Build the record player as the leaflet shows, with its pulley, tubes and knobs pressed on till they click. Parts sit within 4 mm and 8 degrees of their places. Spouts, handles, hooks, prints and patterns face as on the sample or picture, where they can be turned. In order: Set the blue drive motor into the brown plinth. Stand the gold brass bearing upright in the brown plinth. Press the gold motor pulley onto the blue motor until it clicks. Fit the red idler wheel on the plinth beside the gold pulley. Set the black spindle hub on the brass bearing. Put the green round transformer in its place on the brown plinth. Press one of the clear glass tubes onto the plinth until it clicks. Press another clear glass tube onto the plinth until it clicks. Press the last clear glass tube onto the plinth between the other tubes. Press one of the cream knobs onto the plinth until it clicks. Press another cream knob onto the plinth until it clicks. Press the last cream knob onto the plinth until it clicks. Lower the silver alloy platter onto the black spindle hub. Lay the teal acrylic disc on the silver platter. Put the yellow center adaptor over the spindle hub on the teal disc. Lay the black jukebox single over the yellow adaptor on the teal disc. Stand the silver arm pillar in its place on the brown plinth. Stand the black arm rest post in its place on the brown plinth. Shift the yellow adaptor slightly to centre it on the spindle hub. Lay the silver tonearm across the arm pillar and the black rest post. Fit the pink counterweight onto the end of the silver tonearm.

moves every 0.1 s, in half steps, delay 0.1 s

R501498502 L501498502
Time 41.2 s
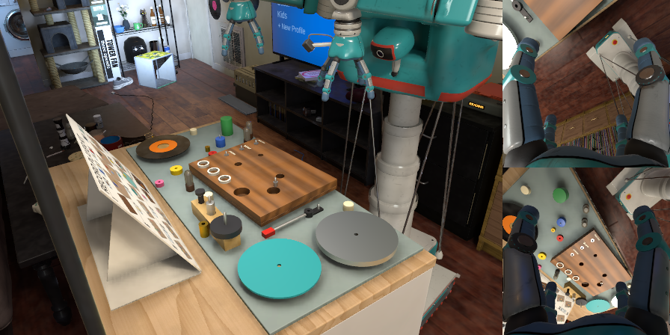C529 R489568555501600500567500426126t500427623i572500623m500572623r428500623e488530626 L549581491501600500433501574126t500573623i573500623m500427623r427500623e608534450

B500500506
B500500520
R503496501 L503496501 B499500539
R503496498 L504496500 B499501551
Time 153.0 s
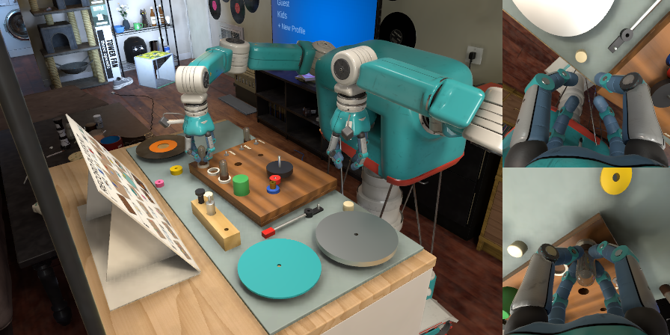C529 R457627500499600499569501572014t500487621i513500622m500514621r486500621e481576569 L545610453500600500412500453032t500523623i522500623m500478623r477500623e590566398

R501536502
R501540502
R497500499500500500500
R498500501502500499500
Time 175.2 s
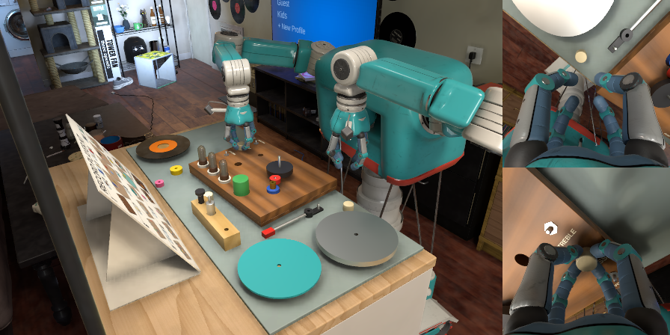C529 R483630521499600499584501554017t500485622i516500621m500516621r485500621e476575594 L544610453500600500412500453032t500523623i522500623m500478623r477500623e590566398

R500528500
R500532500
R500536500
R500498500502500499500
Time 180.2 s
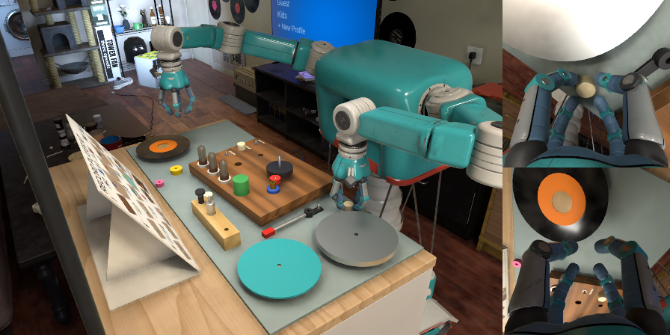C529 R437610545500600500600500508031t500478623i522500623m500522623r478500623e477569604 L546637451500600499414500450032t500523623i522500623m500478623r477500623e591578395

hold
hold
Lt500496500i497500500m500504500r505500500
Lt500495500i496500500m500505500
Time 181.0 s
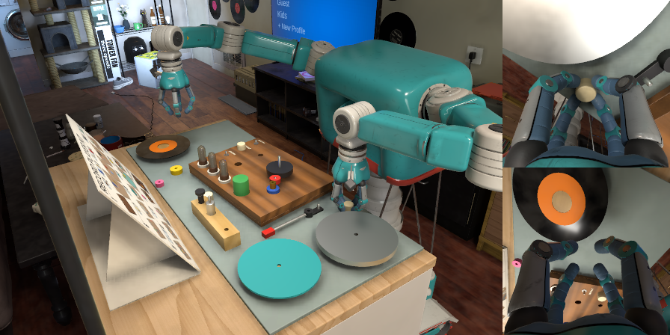C529 R437610545500600500600500508031t500478623i522500623m500522623r478500623e477569604 L546638451500600499414500450022t500517624i519500623m500482624r483500624e591579395

Lt500495497i491500496m500510495r509500495
Lt500489494i484500492m500517491r516500491
Lt500486492i480500489m500520489r520500489
Li482500490
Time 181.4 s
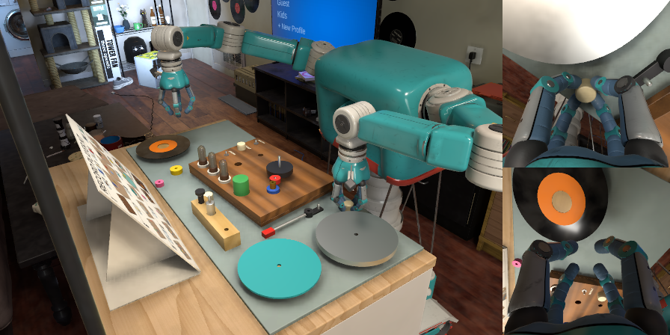C529 R437610545500600500600500508031t500478623i522500623m500522623r478500623e477569604 L546638451500600499414500450019t500516623i517500623m500484623r484500623e591579395

Lt500488494r518500490
hold
hold
L501482502
L498464505
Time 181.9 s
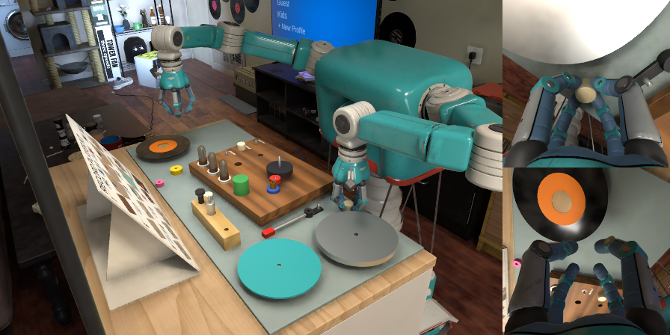C529 R437610545500600500600500508031t500478623i522500623m500522623r478500623e477569604 L546637451500600500414500450018t500516622i516500622m500484622r485500623e591579395

L487446521500502500500e476470511
L474434543500504500500e448470518
L460444567500506500500e413478533
L450462581502506499500
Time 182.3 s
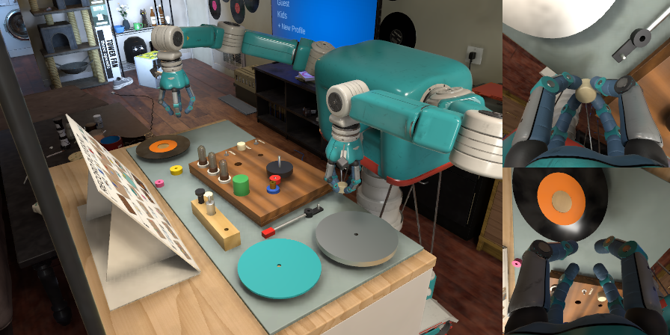C529 R437610545500600500600500508031t500478623i522500623m500522623r478500623e477569604 L541625460500600500412500452018t500516622i516500622m500484622r485500623e580572399

L445474589502508499500
L443480590500508500500
L441484591501508502500
L442484593501508502500
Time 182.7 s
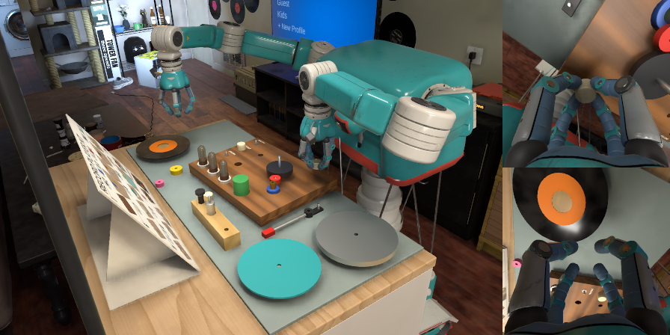C529 R437610545500600500600500508031t500478623i522500623m500522623r478500623e477569604 L529621477501600500410500457018t500516622i516500622m500484622r485500623e562571409

L443484590500508500500
L443482590500508500500
L443482590501508502500
L443482590501508502500
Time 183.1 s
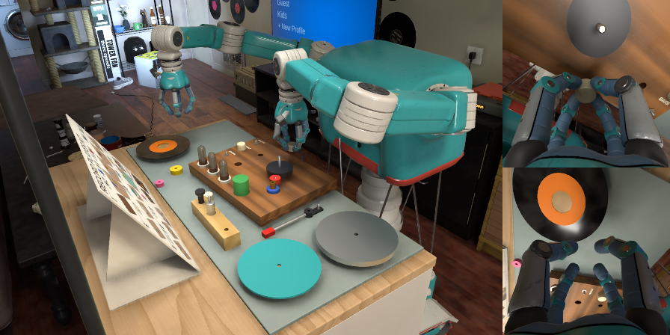C529 R437610545500600500600500508031t500478623i522500623m500522623r478500623e477569604 L516618497501600500407501462018t500516622i516500622m500484622r485500623e544570427

L443484590501508502500
L443486590499508503500
L445490589499508503500
L447500585500506500500
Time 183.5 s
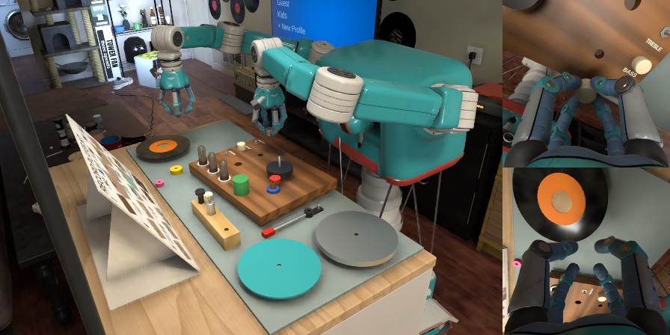C529 R437610545500600500600500508031t500478623i522500623m500522623r478500623e477569604 L502615519500600499405500469018t500516622i516500622m500484622r485500623e533568454

L457522566500506500500
L472540544501504502500
L487538521
L497526506
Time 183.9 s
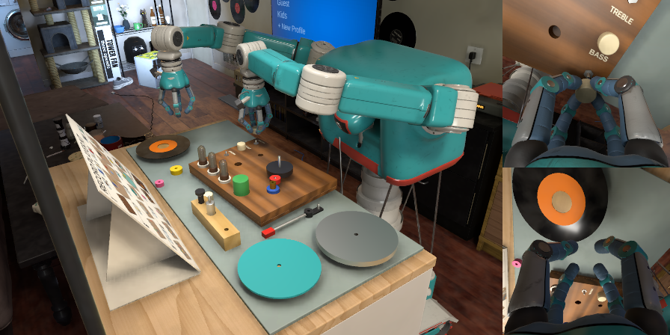C529 R437610545500600500600500508031t500478623i522500623m500522623r478500623e477569604 L495622529500600500404500472018t500516622i516500622m500484622r485500623e530572467

L502512499
hold
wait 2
L501498502
L500502500
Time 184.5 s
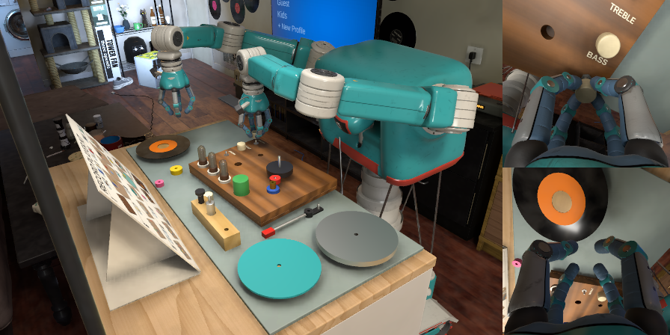C529 R437610545500600500600500508031t500478623i522500623m500522623r478500623e477569604 L495624529500600500404500472018t500516622i516500622m500484622r485500623e530573466

L500506500
L502506499
L503506501
L501506502
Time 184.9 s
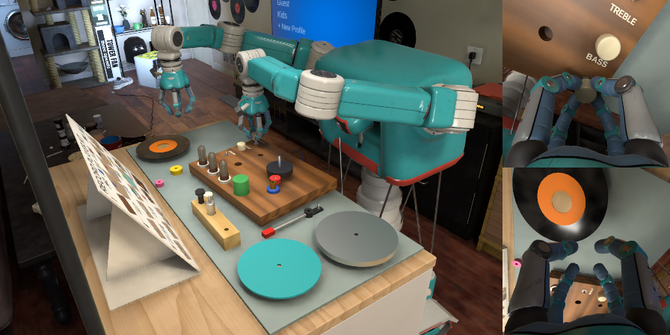C529 R437610545500600500600500508031t500478623i522500623m500522623r478500623e477569604 L494625529500600500404500472018t500516622i516500622m500484622r485500623e530574466

L501506502
L502506499
L502506499
L503506501
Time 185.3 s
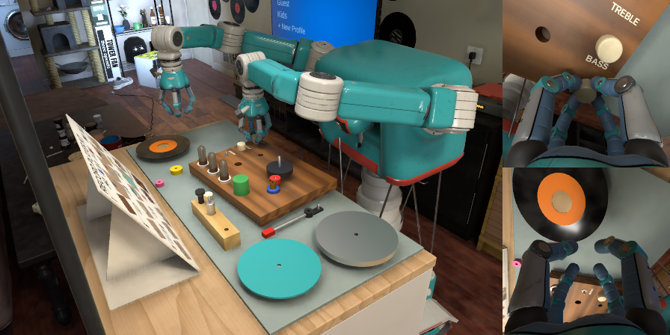C529 R437610545500600500600500508031t500478623i522500623m500522623r478500623e477569604 L494628529500600500404500472018t500516622i516500622m500484622r484500623e530575466

L503506501
hold
hold
Lt500485491i479499487m500522487r522499486
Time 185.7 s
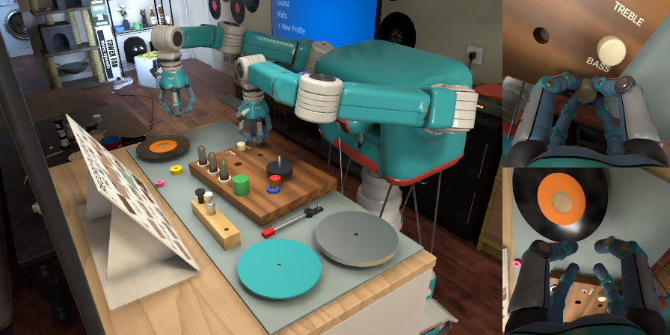C529 R437610545500600500600500508031t500478623i522500623m500522623r478500623e477569604 L495629529500600500404500472018t500516622i516500622m500484622r485500623e530576466

L501502502t500477484i468499476m500533476r533499475
L501506502t500474482i465500472m500536472r536500471
L500510500t500475482m500536472
L502514499
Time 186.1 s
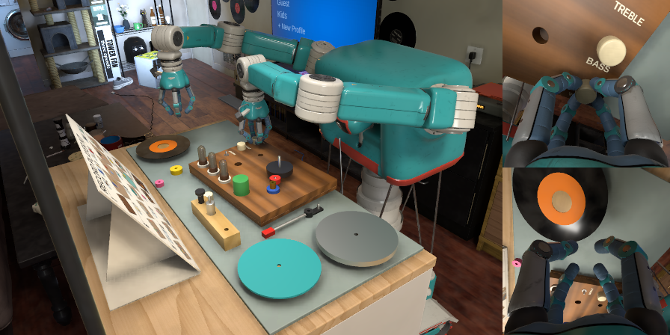C529 R437610545500600500600500508031t500478623i522500623m500522623r478500623e477569604 L494629529500600500404500472017t500515622i516500621m500484622r485500622e530576466

L502518499
L502522499
L502526499m500536471r535500471
L502528499
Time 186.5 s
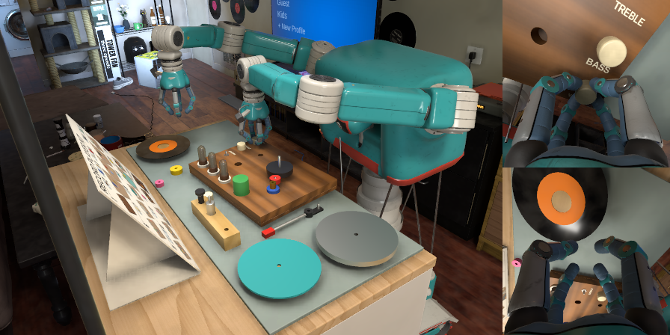C529 R438610545500600500600500508031t500478623i522500623m500522623r478500623e477569604 L494630529499600501404499472016t500514621i515500621m500485621r486500621e530576465

L502532499
L502536499
L500498500499500498500
hold
hold
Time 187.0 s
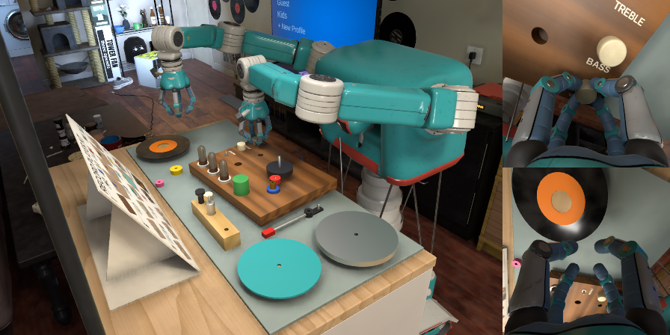C529 R437610545500600500600500508031t500478623i522500623m500522623r478500623e477569604 L494630529500600500404500472017t500515621i516500621m500485622r486500622e530576466

R503494501
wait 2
L502496499
L502494499
hold
L502492499
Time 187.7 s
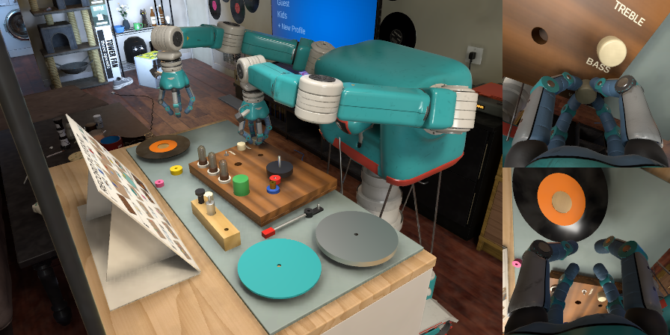C529 R437610545500600500600500508031t500478623i522500623m500522623r478500623e477569604 L494629529500600500404500472017t500515621i515500621m500485622r485500622e530576465

hold
hold
L503496501
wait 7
Lt500482489i473500483m500528482r527500482
Lt500494497i491500496m500509496r509500496
Lt500501500i501500500m500499500r499500500
Lt500502500i502500500m500498500r498500500
Lt500502500i502500500m500498500r498500500
hold
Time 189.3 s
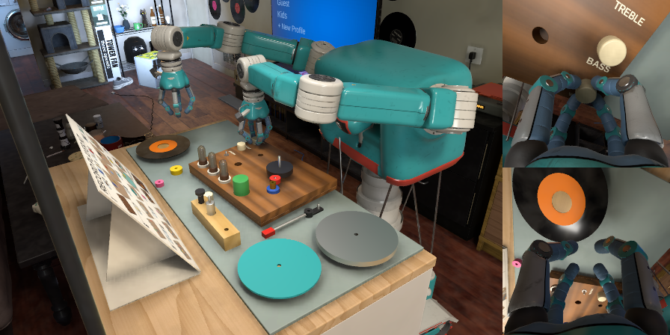C529 R437610545500600500600500508031t500478623i522500623m500522623r478500623e477569604 L495629529500600500404500472022t500518622i518500622m500482622r483500623e530576466

Lt500501499i501500499r499500499
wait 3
L500496500t500500501i501500501m500498500r498500501
L500484500t500502501i502500501m500497500r497500501
L503468501t500502501i502500501r497500501
L503446501t500502501i502500501m500498501
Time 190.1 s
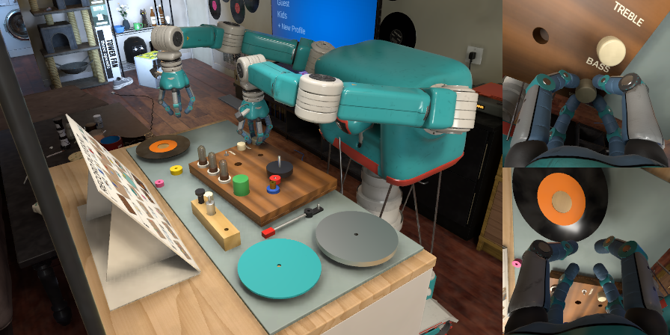C529 R437610545500600500600500508031t500478623i522500623m500522623r478500623e477569604 L494627529500600500404500472027t500520622i520500622m500480622r480500622e530574466

L501432502t500502501m500498501r498500501
L500432500
L502442499
L503458501
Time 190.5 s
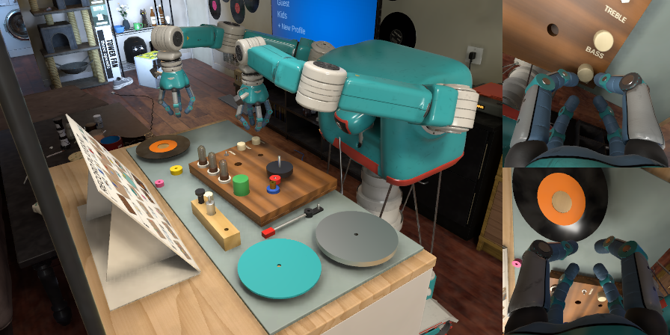C529 R437610545500600500600500508031t500478623i522500623m500522623r478500623e477569604 L494614529500600500404500472031t500522623i522500623m500478623r478500623e531567467

L503474501i501500500
hold
hold
L501498502
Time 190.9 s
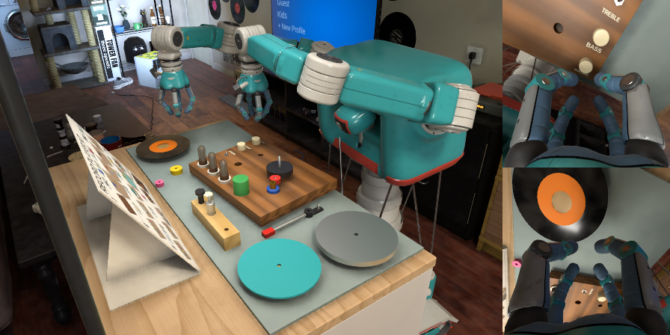C529 R437610545500600500600500508031t500478623i522500623m500522623r478500623e477569604 L495610529500600500404500472031t500522623i522500623m500478623r478500623e532566468

B500500505
B500500519
R502496499 L502498499 B500500538
R502496496 B500501553
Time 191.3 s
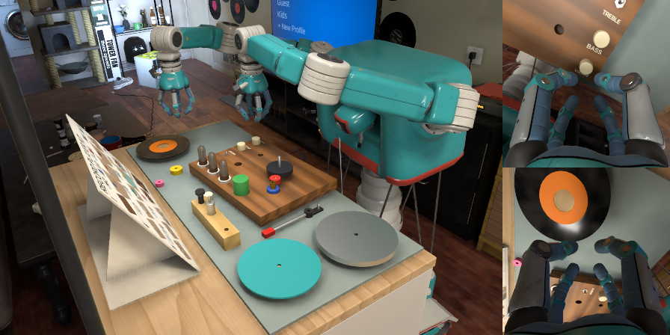C529 R437610540500600500599500512031t500478623i522500623m500522623r478500623e474569598 L495610526500600500405500468031t500522623i523500623m500478623r478500623e536566465

L501498497 B500503558
R499500498 B501505556
B501507547
B500510531
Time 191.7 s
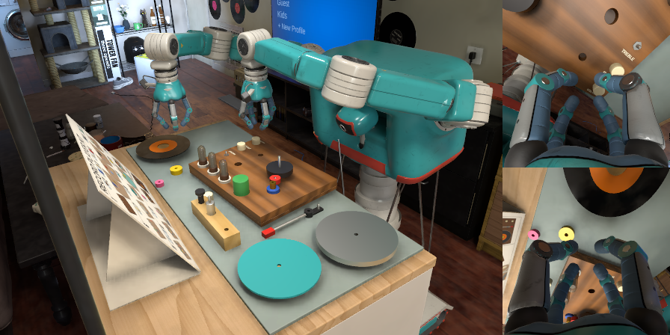C529 R438610517500600500596500527031t500478623i522500623m500522623r478500623e466569583 L497610512500600500411500454031t500522623i523500623m500478623r478500623e545566459

B500511514
R502494508 L503496505
hold
hold
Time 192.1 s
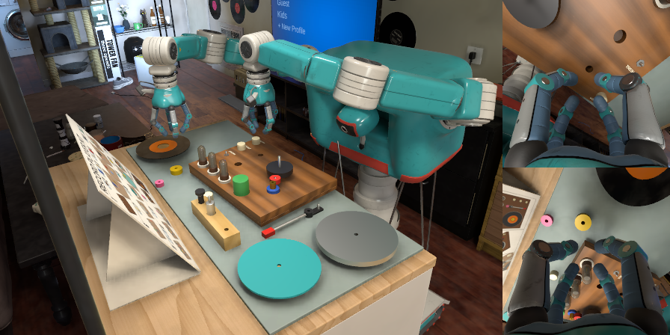C529 R439610509500600500595500532031t500478623i522500623m500522623r478500623e463569577 L498610508500600500414500449031t500522623i523500623m500478623r478500623e549566457

hold
hold
R506492494500496500500t500504500i496500500m500496500r505500500 L506488494500502500500t500508500i507500500m500492500r492500500 B500500500
R510488485500492500500 L511480482500504500500t500516500i516500500m500484500r484500500
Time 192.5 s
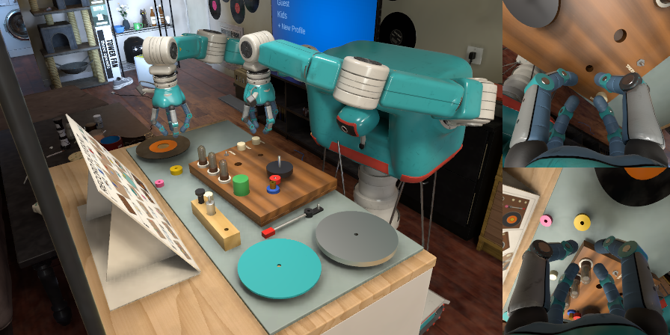C529 R439610509500600500595500533031t500478623i522500623m500522623r478500623e464569576 L498610508500600500414500449032t500523623i523500623m500477623r477500623e550565457

R522492467500482500500t500504500i496500500m500496500r505500500 L526478457500508500500t500518500i518500500m500482500r482500500
R530504451500474500500t500504500i495500500m500496500r506500500 L538484433500512500500
R536512438500466500500t500504500m500496500r505500500 L545490417500516500500
R539514434498464501500t500504500i495500500m500495500r506500500 L549494412500516500500
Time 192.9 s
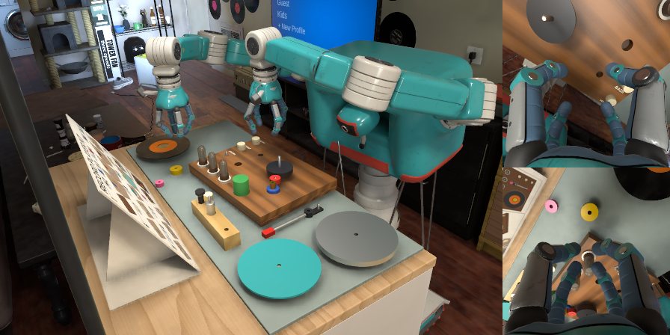C529 R444610501501600500588499547021t500483623i517500623m500517623r484500624e465570567 L504606496500600500410500456068t500541623i540500623m500460623r460500623e556564443

R540514433498464501500t500504500i495500500m500495500r506500500 L551496411500516500500
R540516433500464500500t500504500i495500500m500495500 L550496410500518500500
R540516433500464500500t500504500i495500500m500495500r504500499 L550494410499518498500
R540518433498464501500t500501499i498500499m500498499 L551494411497516499500
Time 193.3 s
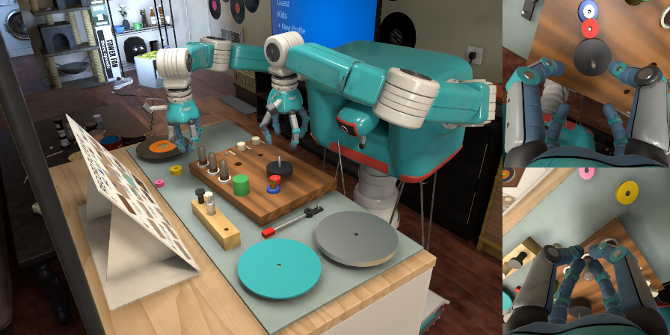C529 R451614487500600500574499567012t500488623i513500623m500513623r490500624e468571557 L514606479499600501406500466070t500542623i542500623m500458623r458500623e565566429

R539528434498464501500t500506497i490500495m500490495r511500494 L551496411498516501500
R534540439500468500500t500502500i498500500m500498500r501500500 L550496410500518500500
R525554456500478500500t500504498i493500497m500493497r507500496 L550496410499518498500e580496450
R515558478500488500500t500501500i497500499m500497499r503500499 L549496412499516498500e582490458
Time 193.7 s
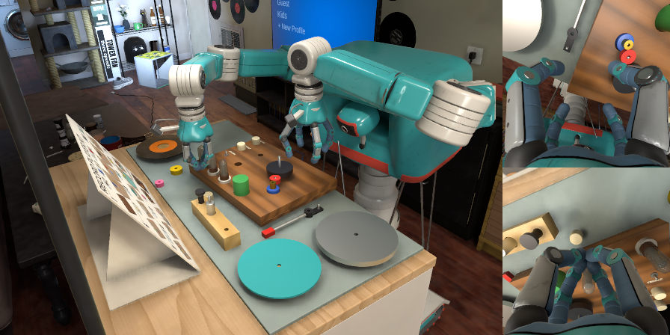C529 R460622472500600500552499585005t500491622i508500622m500509623r493500623e476577542 L526606456500600500402500481070t500542623i542500623m500458623r458500623e585568412

R506544494498494501500t500501501i501500501m500500501r499500501 L549494412500516500500e582498463
R502526499t500501500i497500499m500497499r503500499 L550496410500516500500
R500512500t500503499i496500498m500495498r504500498 L550494410498518501500
Rt500501500i500500501m500499500r499500500 L551494411497518499500
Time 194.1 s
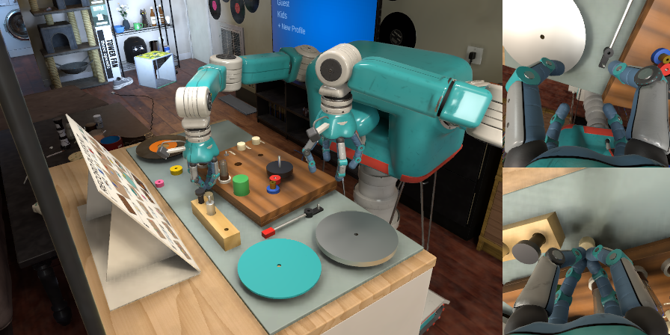C529 R461631470500600500549500587005t500491623i508500623m500509623r493500623e476581541 L535605439500600501400500491070t500542623i542500623m500458623r458500623e598568407

L551496411499516498500
Ri501500500 L550496410500516500500
L550496410500518500500
L549496412498518501500
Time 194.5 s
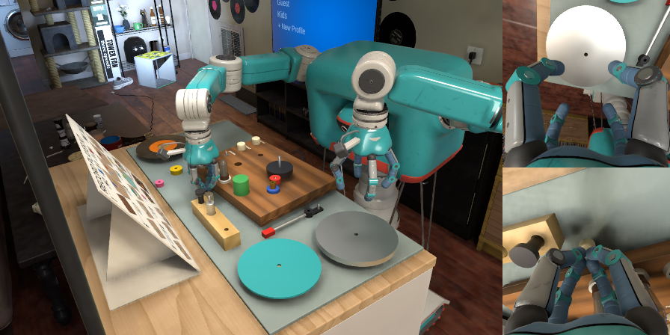C529 R461631470500600500549500587005t500491624i509500623m500509624r491500623e476581541 L548605417500600500400500506070t500542623i542500623m500458623r458500623e618571402

L549496412497518499500
L548500415499516498500
L539510427500514500500
L530516444498512501500
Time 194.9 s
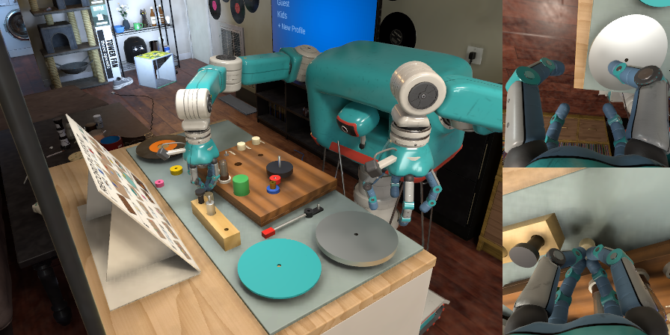C529 R461631470500600500549500587005t500491624i509500623m500509624r491500623e476581541 L557605400500600500401500517070t500542623i542500623m500458623r458500623e626572402

L519518469
L508518491
hold
L501500502
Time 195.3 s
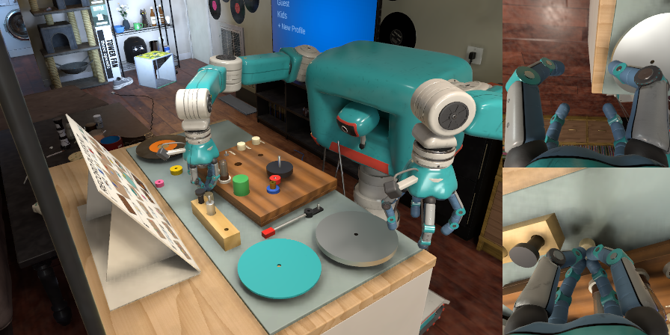C529 R461631470500600500549500587005t500491624i509500623m500509624r491500623e476581541 L561610392500600500403500522070t500542623i542500623m500458623r458500623e631573402

hold
hold
R504502502
R504510502 L501498502
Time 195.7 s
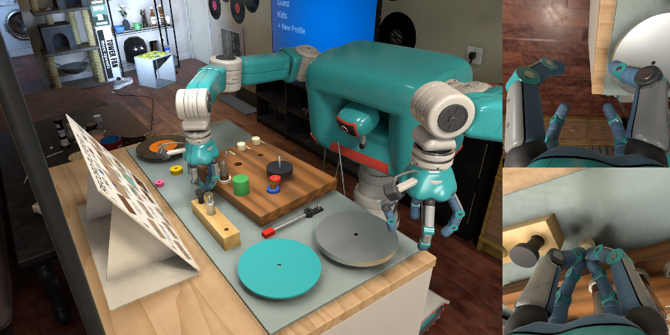C529 R461631470500600500549500587005t500491624i509500623m500509624r491500623e475581542 L561610392500600500402500522070t500542623i542500623m500458623r458500623e631573402

R502514503
R501514502
R501512502
R501508502
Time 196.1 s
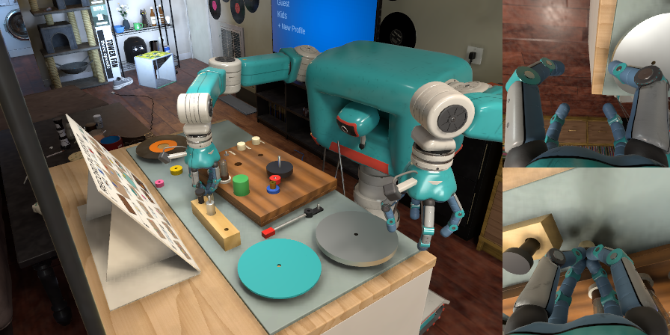C529 R461635470500600500549500587005t500491624i509500623m500509624r491500623e475582542 L561610392500600500402500522070t500542623i542500623m500458623r458500623e631573402

R497504502500496500500
R493504504500492500500
R487504505501484502500
R483504507501476502500
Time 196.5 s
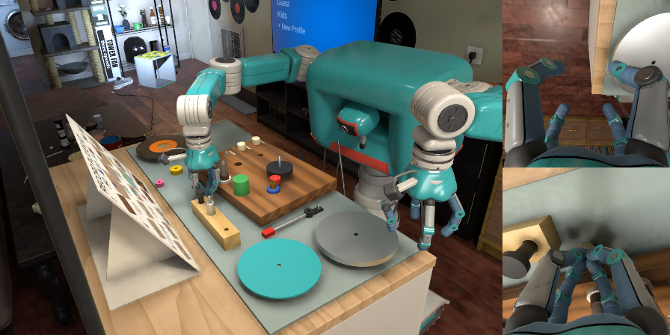C529 R460635471500600500545500589004t500491624i509500623m500508623r492500623e475583542 L561610392500600500402500522070t500542623i542500623m500458623r458500623e631574402

R482502508500474500500
R478502510500472500500i499500500
R480502509500474500500
R484502509500480500500m500501501
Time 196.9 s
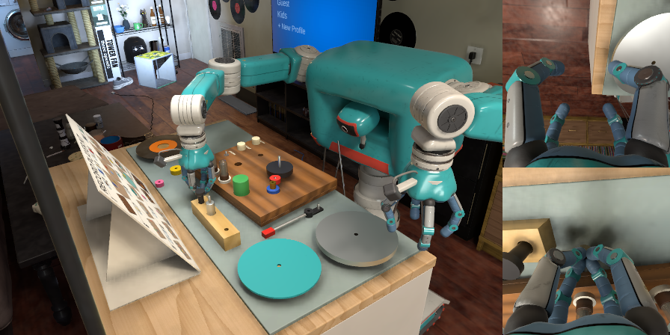C529 R456635472500600500526500597003t500491624i509500623m500508623r492500623e474583543 L561610392500600500402500522070t500542623i542500623m500458623r458500623e631574402

R491502505500488500500
hold
Rr500500501
hold
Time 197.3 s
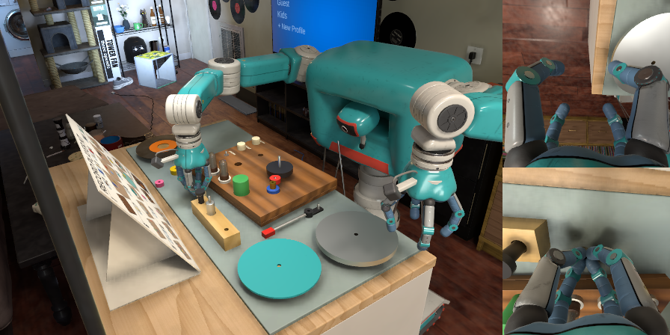C529 R455635472500600499519500598003t500491624i509500623m500508623r492500623e474583543 L561610392500600500402500522070t500542623i542500623m500458623r458500623e631574402

hold
R499496503
R499490503m500501500
R504488502501498502500
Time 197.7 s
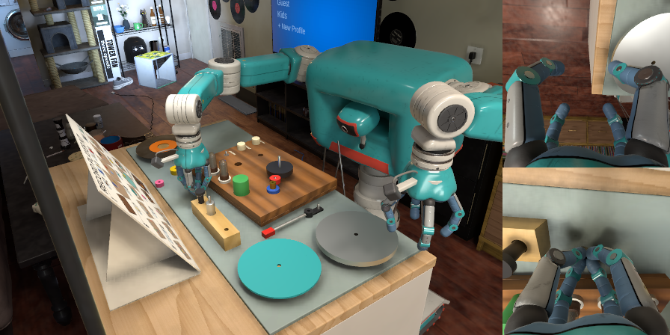C529 R455635473500600500519500598004t500491624i509500623m500508623r492500624e474583543 L561610392500600500402500522070t500542623i542500623m500458623r458500623e631574402

R510488501500496500500t500497500i503500500m500503500r496500500
R513492499500494500500t500488500i512500500m500511500r488500499
R512496500t500487500i513500500m500513500r487500499
R509498500500498500500i511500500
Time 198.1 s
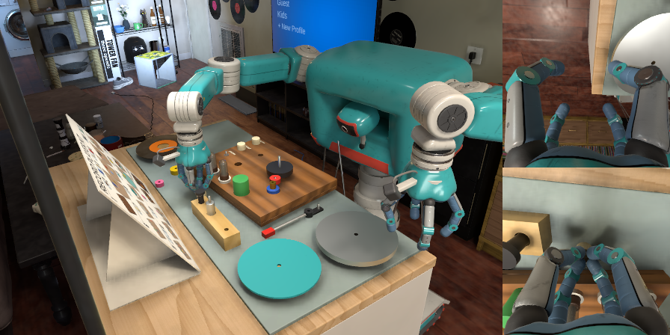C529 R456634473500600500516500599012t500487624i512500623m500512623r488500623e474582543 L561610392500600500402500522070t500542623i542500623m500458623r458500623e631573402

Ri506500500r494500500
hold
R501496502
hold
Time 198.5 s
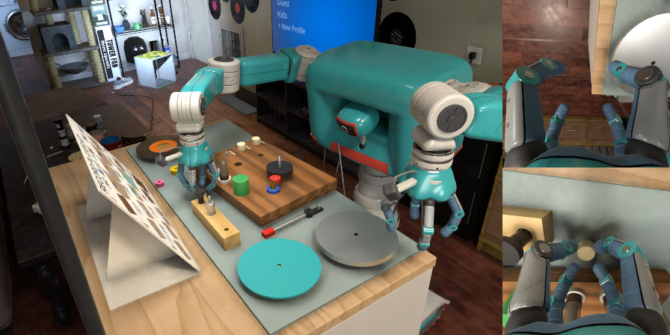C529 R457634472500600500516500599031t500478624i522500623m500522623r478500623e474582543 L561610392500600500402500522070t500542623i542500623m500458623r458500623e631573402

hold
R500508500
R501518497
R501522497
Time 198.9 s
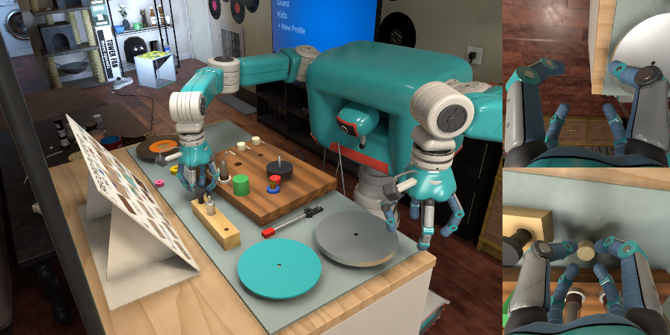C529 R457634472500600500516500599032t500478624i523500623m500522623r477500623e474583543 L561610392500600500402500522070t500542623i542500623m500458623r458500623e631573402

R500516500
R501508502
hold
hold
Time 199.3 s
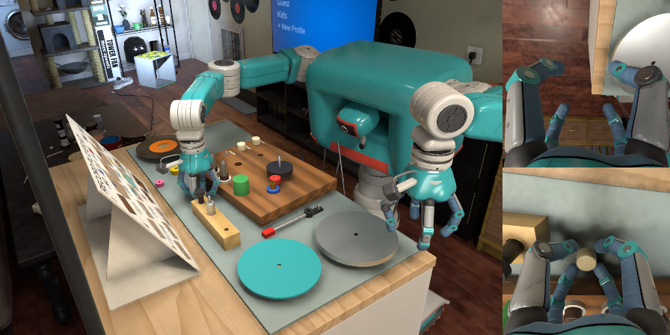C529 R457638472500600500516500599032t500478624i523500623m500522623r477500623e474585543 L561610392500600500402500522070t500542623i542500623m500458623r458500623e631573402

Rt500505500i496500500m500495500r504500500
R501498502t500506500i495500500m500494500r505500500
Rt500506499i495500500m500494499
Rt500506499i495500500m500494499r505500500
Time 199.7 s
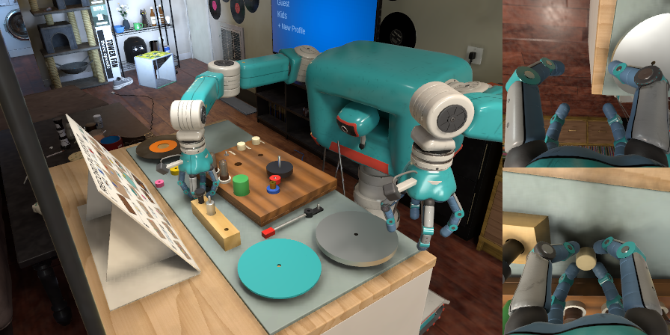C529 R457639472500600500515500599025t500481624i520500623m500520624r480500623e474585543 L561610392500600500402500522070t500542623i542500623m500458623r458500623e631573402

Rt500501500i495500500m500499500r500500499
Ri495500500
Rt500505498i495500498m500493497r507500498
Rt500510495i489500494m500485493r515500494
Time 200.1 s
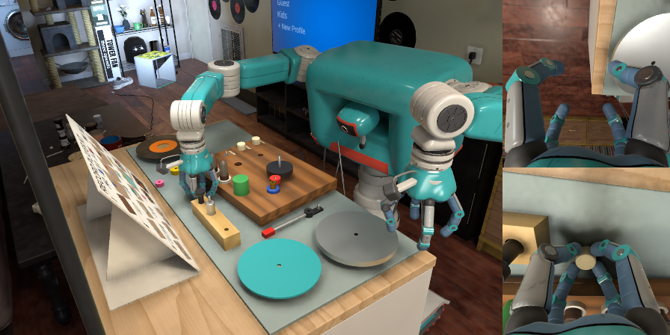C529 R457639472500600500516500599023t500483624i516500624m500519624r480500623e474585543 L561610392500600500402500522070t500542623i542500623m500458623r458500623e631573402

Rt500511494i487500492m500483492r517500493
hold
Ri488500494
Rt500509496
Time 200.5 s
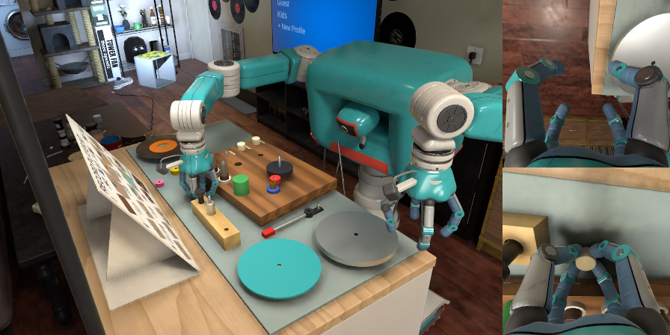C529 R457639472500600500516500599019t500485623i515500622m500518624r482500623e474585543 L561610392500600500402500522070t500542623i542500623m500458623r458500623e631573402

hold
R501494502
R501482502 L501494502
R503462501 L498492501
